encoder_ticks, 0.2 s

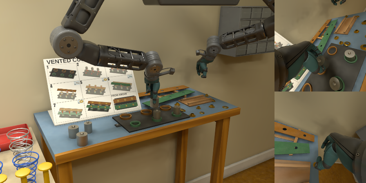R joints -18 56 -31 117 -5 -53 74, 357 -315 111, 0 -1 -100, 98 -21 1, 21, tips 16 22 106, 17 72 107, 6 43 74, -10 40 66. L joints 3 39 -85 117 -30 -65 76, 186 42 80, -1 -1 -100, -94 34 0, 33, tips 15 -24 124, 24 -72 125, 5 -71 125, -10 -44 56. Torso joints 635. Base. Camera -888 511 500, 89 -32 -31, -34 -94 0
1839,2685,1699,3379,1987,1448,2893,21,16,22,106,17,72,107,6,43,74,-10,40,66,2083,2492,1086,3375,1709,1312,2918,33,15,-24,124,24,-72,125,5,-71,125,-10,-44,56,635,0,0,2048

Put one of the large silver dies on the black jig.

1839,2686,1700,3380,1989,1449,2893,21,16,22,107,17,72,107,6,43,74,-10,40,66,2113,2396,1095,3314,1747,1290,2882,18,18,-50,115,22,-57,121,5,-58,121,-10,-43,56,635,0,0,2048
